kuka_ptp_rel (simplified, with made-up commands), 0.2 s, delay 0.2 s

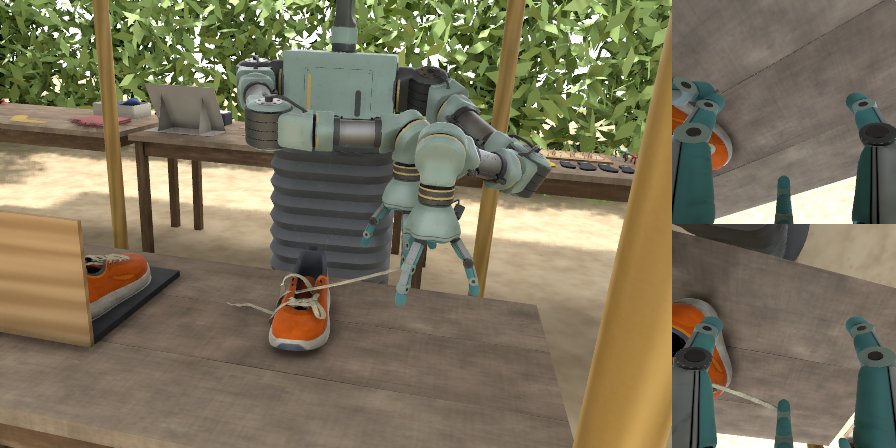R joints 81 -14 -91 85 116 -110 67, 377 184 132, 1 0 -100, 39 92 0, 142, tips 0 -82 147, 71 41 147, -71 41 147. L joints 65 35 -58 90 117 -133 3, 546 232 134, 1 0 -100, 4 100 0, 142, tips 0 83 146, 70 -40 147, -70 -41 147. Torso joints 392. Base. Camera 1448 172 535, -94 -11 -32, -13 99 5

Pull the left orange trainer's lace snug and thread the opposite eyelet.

R: PTP_REL {A1 -3.60, A2 -0.20, A3 -1.40, A4 -2.19, A5 -4.30, A6 2.09, A7 -2.39}
R: SET_middle({middle_x -0.4, middle_y 1.2, middle_z -0.4})
L: PTP_REL {A1 -3.72, A2 -1.07, A3 1.53, A4 -1.99, A5 -5.76, A6 3.37, A7 -4.45}
